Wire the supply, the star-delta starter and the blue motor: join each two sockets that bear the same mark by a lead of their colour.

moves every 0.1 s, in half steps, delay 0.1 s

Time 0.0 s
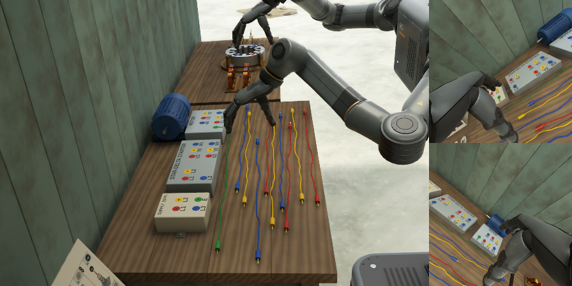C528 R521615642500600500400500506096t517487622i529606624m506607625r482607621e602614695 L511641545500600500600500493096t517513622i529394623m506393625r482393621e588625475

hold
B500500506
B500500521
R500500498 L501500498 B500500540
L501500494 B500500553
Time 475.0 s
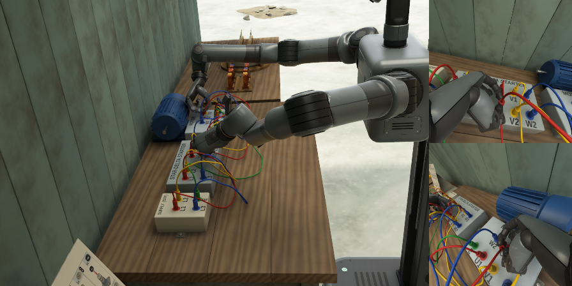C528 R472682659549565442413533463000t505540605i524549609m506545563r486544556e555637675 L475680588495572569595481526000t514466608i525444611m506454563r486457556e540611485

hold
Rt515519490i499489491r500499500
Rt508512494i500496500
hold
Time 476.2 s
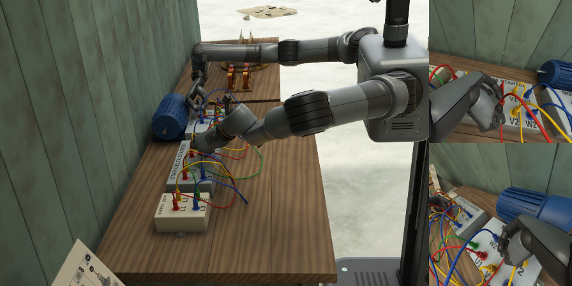C528 R472681659549565442413533463000t513554602i523535599m506545563r486543557e555637675 L475681588495572569595481526000t514466608i525444611m506454563r486457556e540611485

hold
hold
hold
hold
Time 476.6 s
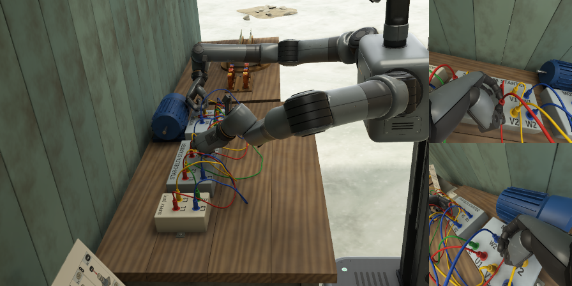C528 R472681659549565442413533463000t513554602i523535599m506545563r486543557e555637675 L475680588495572569595481526000t514466608i525444611m506454563r486457556e540611485

hold
hold
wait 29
L500504500
L500508500
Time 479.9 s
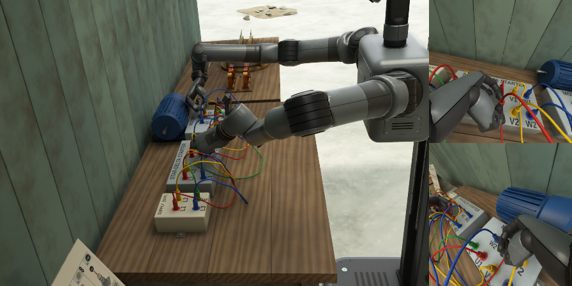C528 R472681659549565442413533463000t513554602i523535599m506545563r486543557e555637675 L475680588495572569595481526000t514466608i525444611m506454563r486457556e540611485

L500510500
L500510500
L500514500t505484492i499516489
L500516500t505482491i498518487
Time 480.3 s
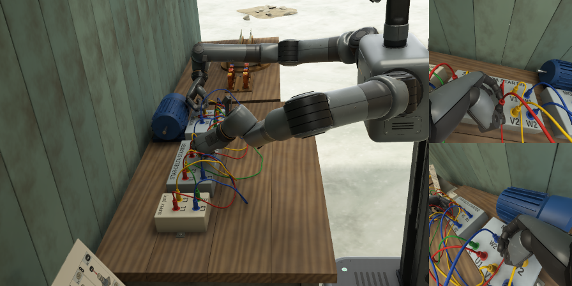C528 R472681659549565442413533463000t513554602i523535599m506545563r486543557e555637675 L475681588495572570595482526000t515466608i525444611m506454563r486457556e540612485

L498510500t506479489i499520485
Lt506477487i498522483
Lt506475485i498524481
Lt507474485i498525480
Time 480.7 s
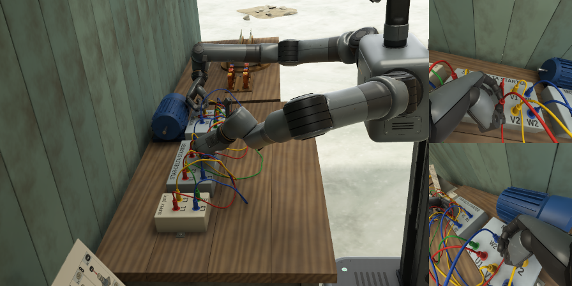C528 R472681659549565442413533463000t513554602i523535599m506545563r486543557e555637675 L476683588495572570595481525000t514466608i525444611m506454563r486457556e539613485

hold
Lt508474484
hold
hold
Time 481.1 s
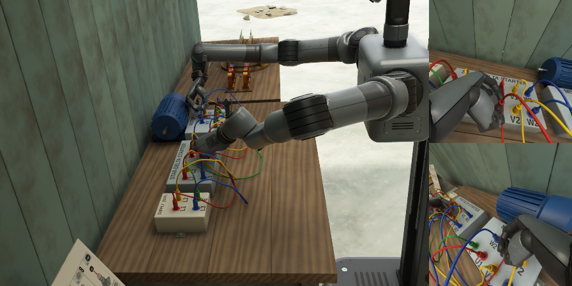C528 R472681659549565442413533463000t513554602i523535599m506545563r486543557e555637675 L476683588496572569595481525000t513466608i525445611m506454563r486457556e539613485

hold
hold
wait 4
L500500498t508476486i498523481m500501501r500501501
L500498498t506485492i499513489m500501505r500502504
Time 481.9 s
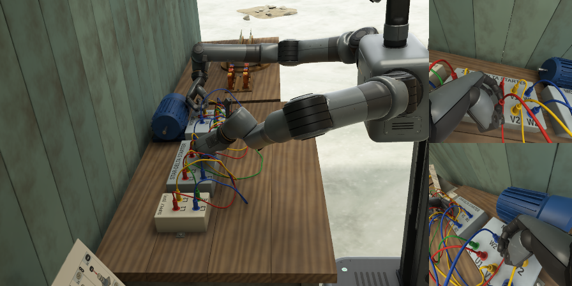C528 R472681659549565442413533463000t513554602i523535599m506545563r486543557e555637675 L476683588496572570595481525000t513466608i525445611m506454563r486457556e539613485

L500492498497500503500t505497498i500500496m500501507r500504507
L500488498493500504500t505503500i501494498m500502509r500501506
L502484500491500504500i501494498m500501508r500500506
L504486499491500504500t503504500i501494500m500500505r500500505
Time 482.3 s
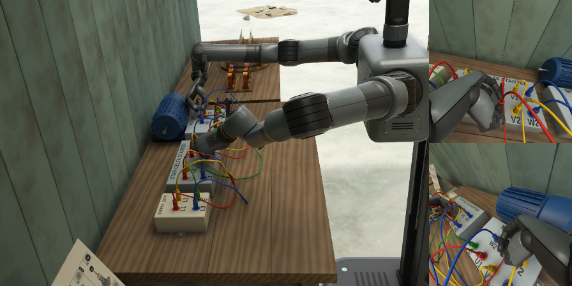C528 R472681659549565442413533463000t513554602i523535599m506545563r486543557e555637675 L476682587494574568595483526000t516466608i525443609m506456570r487460562e539611486

L502492500t501502500
L498498500498500500500t500501500i500498500
Lt499500500
L500500500
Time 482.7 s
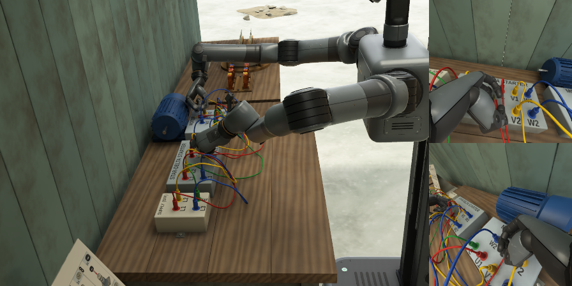C528 R472681659549565442413533463000t513554602i523535599m506545563r486543557e555637675 L476680587493576564595486527006t518469608i525437609m506456575r487460567e539609486

Li500501500
hold
hold
hold
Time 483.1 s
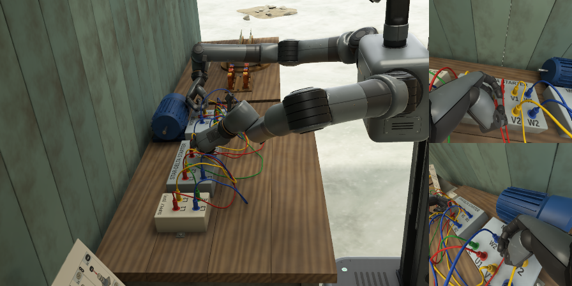C528 R472681659549565442413533463000t513554602i523535599m506545563r486543557e555637675 L476680587493576564595486527005t517469608i525439609m506456575r487460567e539609486

Li500500501
hold
hold
Li500501500
hold
hold
hold
hold
hold
Li500499500
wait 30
Li500500501
R500498500t508510492i500496496m500500501 L500498498t500503500i500496501
R500490500t504499498i500506503m500499504r500498503 L499494494i500495500
R500478500t503483505i502522509m500498508r500499505 L498488490t500503500
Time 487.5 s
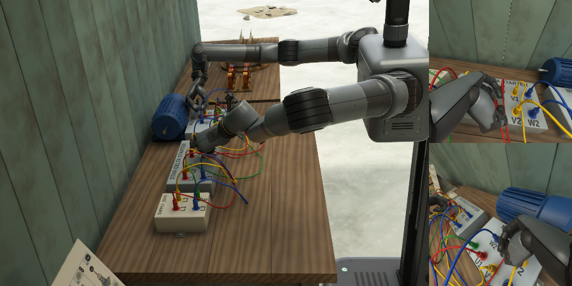C528 R472681659549565442413533463000t513554602i523535599m506545563r486543557e555637675 L476680587493576564595486527007t517470608i525437610m506456575r487460567e539609486

R500462502t501475506i502527509m500497509r500498507 L499478486i500497500
R504448507i502524508m500499508 L501466479i500499500e517470486
R508436517t503482505i501518506m500501505r500499505 L502450475i500501500
R515430527t503493500 L503438470
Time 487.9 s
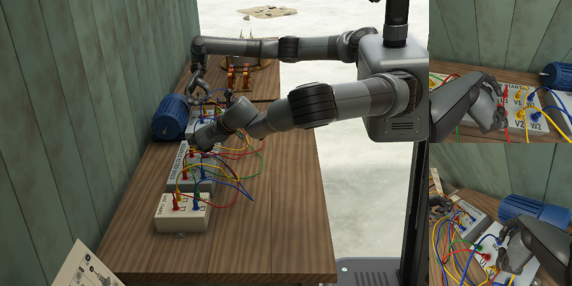C528 R472672660550565442413533463004t514532608i525561608m506543574r487541564e556635677 L476674583493576564595486527011t517472608i526434609m506456575r487460567e542606484

R519428537 L507430468
R523434544 L510430465
R526444549t501500500 L512436462
R528456549 L512446464e542470476
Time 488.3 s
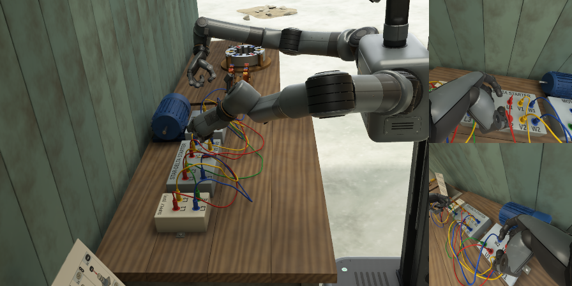C528 R478655671549565442413533463011t517528607i526565609m506544575r487541566e559627682 L478658574493576564595486527010t517472608i526435609m506456575r487460567e552596476

R524472540 L510462471
R515484529 L506478480
R506494515 L502492489
hold
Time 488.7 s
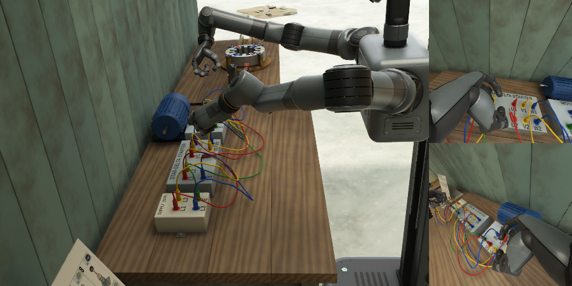C528 R481651677549565442413533463011t517528608i526565609m506544575r487541566e560625683 L479652570493576564595486527010t517472608i526435609m506456575r487460567e557593473

hold
hold
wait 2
R501500498
hold
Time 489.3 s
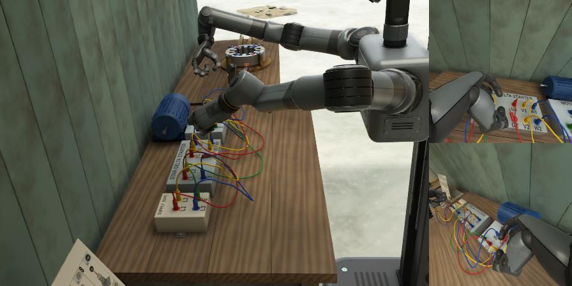C528 R481651677549565442413533463011t517528608i526565609m506544575r487541566e560625683 L479652570493577564595486527010t517472608i526435609m506456575r487460567e558593473

hold
L503498503496506501500t500499500i500502500
L504494509490514500500t501498499i500503499r500500499
L506490519482524500500t501491497i499508496m500500498r500500498
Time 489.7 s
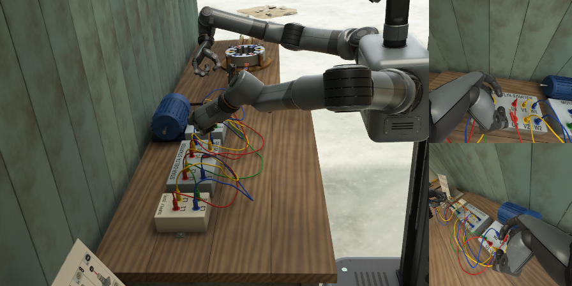C528 R481651677549565442413533463011t517528608i526565609m506544575r487541566e561625684 L479652570494577563596487525010t517472608i526435609m506456575r487460567e558593473

L510486526475536500500t500499499i500502499m500500499r500500499
L516484535470544503500t500494498i499506498m500500498r500500498
L523482544467548508500t499503502i500496502m500500501r500500501e483464543
L529484553465550510500
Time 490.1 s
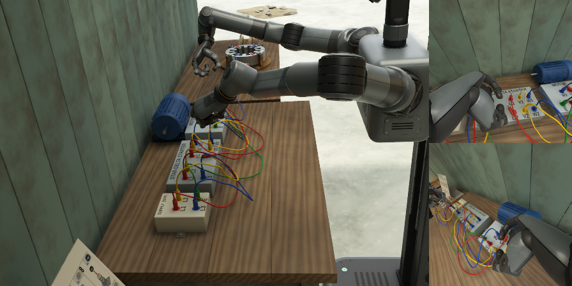C528 R481651677549565442413533463011t517528608i526565609m506544575r487541566e561625684 L482650575507587548599490502003t518468606i525440607m506456574r487460566e555587479

L534486560466550514500
L541490569469550517500
L544494576472548519500e478476556
L548498583474548520500e480474564
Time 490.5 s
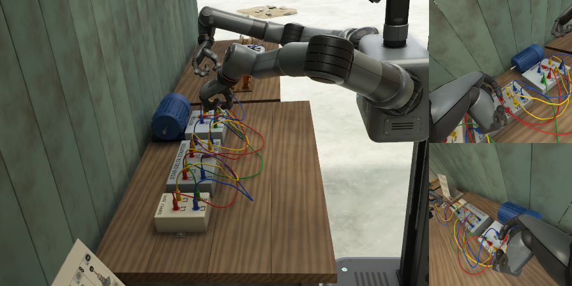C528 R481651677549565442413533463011t517528608i526565609m506544575r487541566e561625684 L490647587511597521594496467007t517470608i525437609m506456575r487460567e550581489

L551498587477548524500e481478566
L552498591478550528500e483482568
L550500591480550529500e485486569
L548500590484548530500e487490567
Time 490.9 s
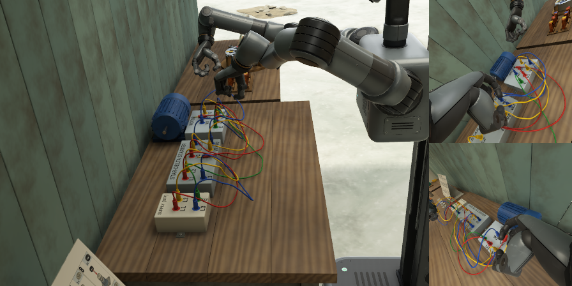C528 R481651677549565442413533463011t517528608i526565609m506544575r487541566e561625684 L500647605496600500575502434007t517470608i525437609m506456575r487460567e546576504

L545500588488548529500e488494564
L540502583491548531500e491500558
L535504580494550534500e489508552
L530512575498550535500e483520541
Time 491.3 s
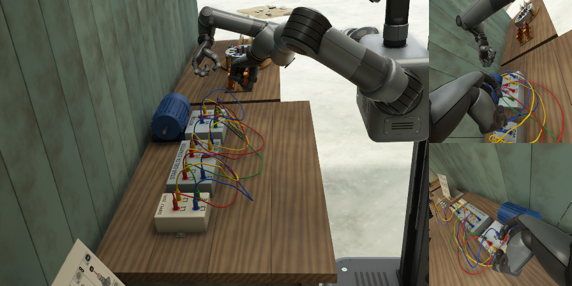C528 R481651677549565442413533463011t517528608i526565609m506544575r487541566e561625684 L509647625472596495545508411007t517470608i525437609m506456575r487460567e544574519

L524522566502550534500
L517538554504548534500
L510554545508548533500
L507574537512550532500
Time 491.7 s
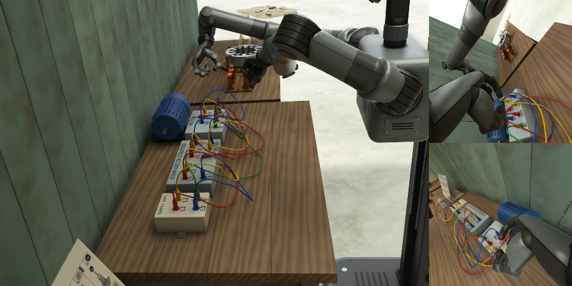C528 R481651677549565442413533463011t517528608i526565609m506544575r487541566e561625684 L514651640447585510505514401007t517470608i525437609m506456575r487460567e539582527

L504588528513548530500
L502598518512542526500
L499604513513532520500
L499598506509520510500
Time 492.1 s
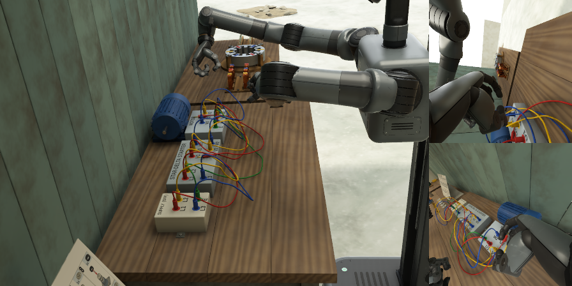C528 R481651677549565442413533463011t517528608i526565609m506544575r487541566e561625684 L516668649438569536467519408007t517470608i525437609m506456575r487460567e528610524

L500586500503510505500
L502568500502504501500
L502552500e509552502
L500534498e506528501
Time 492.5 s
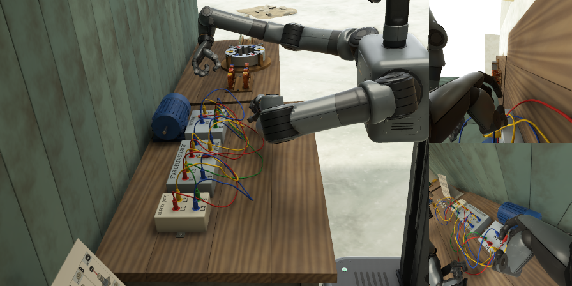C528 R481651677549565442413533463011t517528608i526565609m506544575r487541566e561625684 L516687650438564546457521412007t517470608i525437609m506456575r487460567e529635522

L500520498
L500508500
hold
hold
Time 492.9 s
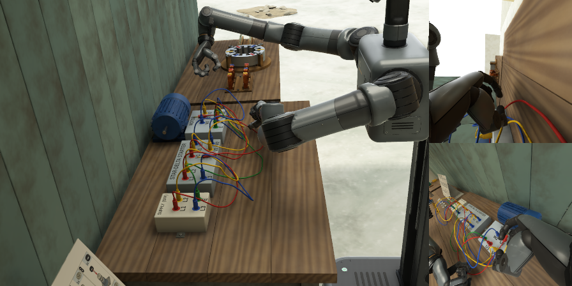C528 R481651677549565442413533463011t517528608i526565609m506544575r487541566e561625684 L516692650438564546457521412007t517470608i525437609m506456575r487460567e530640522

hold
hold
L500500498
L500498498
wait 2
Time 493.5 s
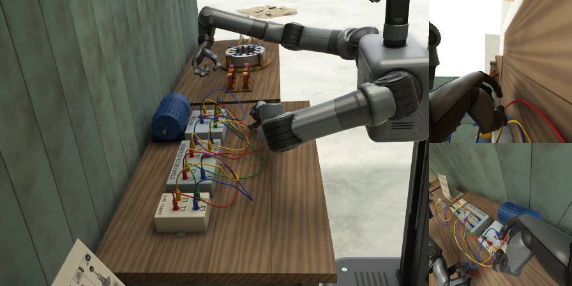C528 R481651677549565442413533463011t517528608i526565609m506544575r487541566e561625684 L516692650438564546457521412007t517470608i525437609m506456575r487460567e530640522

hold
L497512503
L495522505
L494528508
L493530506
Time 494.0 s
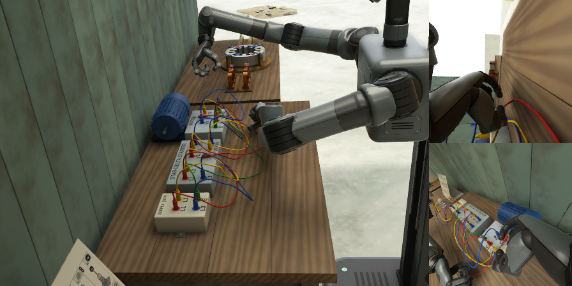C528 R481651677549565442413533463011t517528608i526565609m506544575r487541566e561625684 L515694650438564546457521412007t517470608i525437609m506456575r487460567e530642523

L497526505
L499522502
L500516500
L500510500
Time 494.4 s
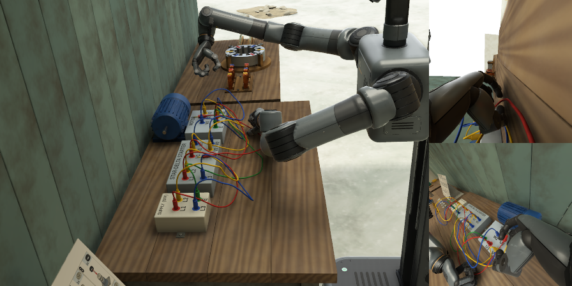C528 R481651677549565442413533463011t517528608i526565609m506544575r487541566e561625684 L514700652438564546457521412007t517470608i525437609m506456575r487460567e532648524

L500508500498502500500
Lt501501500i500500501
hold
hold
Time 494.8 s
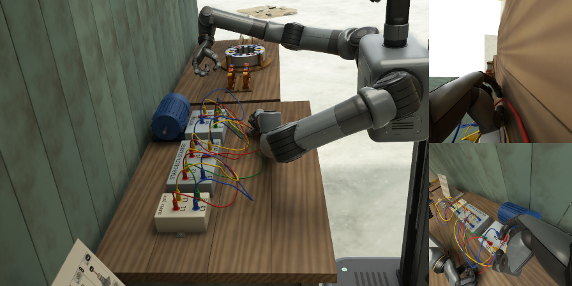C528 R482651677549565442413533463011t517528608i526565609m506544575r487541566e561625684 L514701652439564546456521413007t516470607i525437608m506456575r487460567e532649524

L500504498t501497500i500502501
L500502498t501495500i500504501
hold
Li499505500
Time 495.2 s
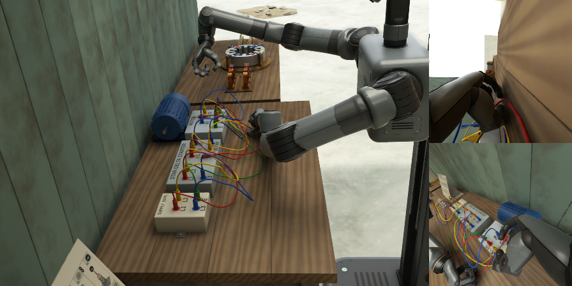C528 R481651677549565442413533463011t517528608i526565609m506544575r487541566e561625684 L514700652439564546456521413003t517467607i525439609m506456575r487460567e532648524

Lt500498501i500505500
Lt500498500i500505499
L497504497t500497500i500505500
Lt500496500i500505500
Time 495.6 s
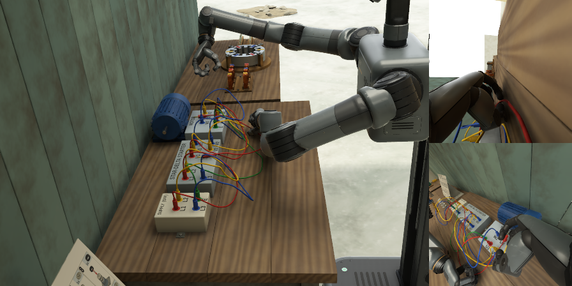C528 R482651677549565442413533463011t517528608i526565609m506544575r487541566e561625684 L514700652439564546456521413000t517465608i525443609m506456575r487460567e532648524

Li500505500
Lt500496500i500505500
L495504497500498500500t500495499i500506499
Lt500500499i500502499
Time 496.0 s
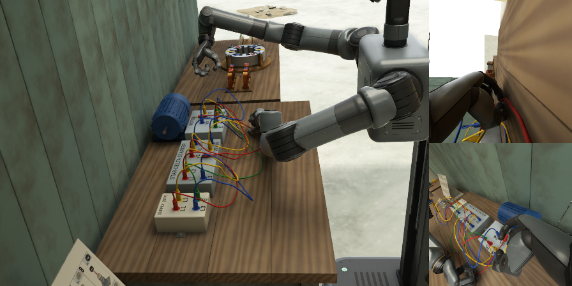C528 R482651677549565442413533463011t517528608i526565609m506544575r487541566e561625684 L514700652439564546456521413000t518463609i525446610m506456575r487460567e532648524

Lt500495497i499505497m500500499r500500499
Lt501491495i499509494m500500497r500500497
Lt501489494i499511493
L500500498i499511494m500500497r500500497
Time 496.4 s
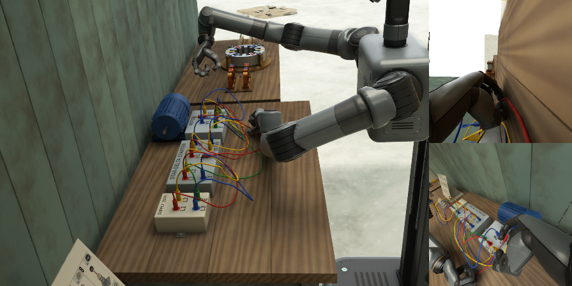C528 R481651677549565442413533463011t517528608i526565609m506544575r487541566e561625684 L514700652439564546456521412000t518462608i525446609m506456573r487460565e532648524

L502490500t501489495m500500497r500500497
L505474505t501490496i499510495m500500497r500500497
L509456510500498498500t500493497i499507497m500500497r500500497
L511444514497496497500t500494497i500506497m500500497r500500497
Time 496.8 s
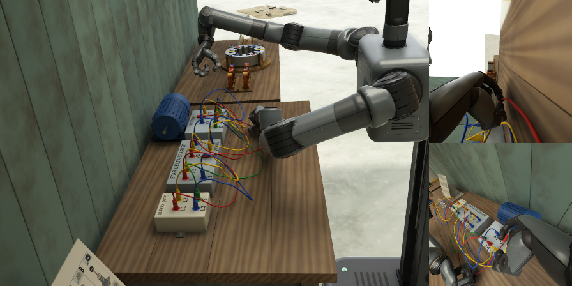C528 R481651677550565442413533463011t517528608i526565609m506544575r487541566e560625684 L515697652439564546457521412000t518463608i524447610m506456569r487460561e531646524

L512440518497496497500m500500497
L510448518497496497500t500494497m500500497r500499498
L506472509
L502492501m500499498r500499499
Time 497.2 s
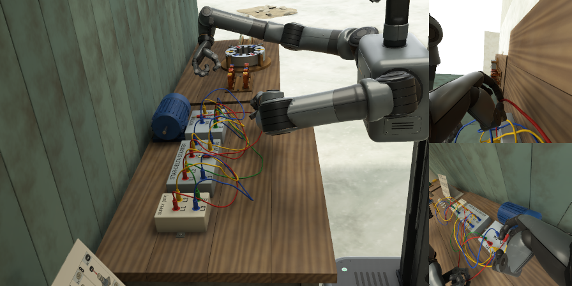C528 R481651677549565442413533463011t517528608i526565609m506544575r487541566e560625684 L517685656439567542460520411000t518463608i524447610m506456565r487459558e528631529

Lr500498499
hold
hold
hold
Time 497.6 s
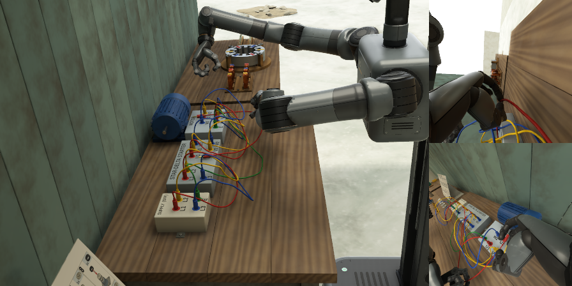C528 R481651677549565442413533463011t517528608i526565609m506544575r487541566e561625684 L517685656439567542460520411000t518463608i524447610m506455564r486457557e528630529

hold
hold
hold
hold
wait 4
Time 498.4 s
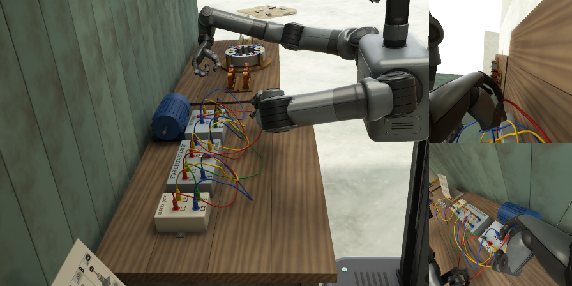C528 R481651677549565442413533463011t517528608i526565609m506544575r487541566e561625684 L517685656439567542460520411000t518463608i524447610m506455564r486457557e528630529

Le502520491
Le506544488
Le509558488
Le514564489
